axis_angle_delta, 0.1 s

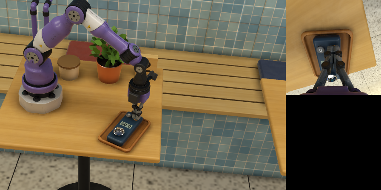R 341 -80 44, 0 0 -100, 91 -41 0, 0. Camera 340 -1276 1108, 1 78 -63, 100 5 8

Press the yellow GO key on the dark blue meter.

position: 0.0 0.0 -0.3; rotation: -0.22 -0.97 0.11 0.2
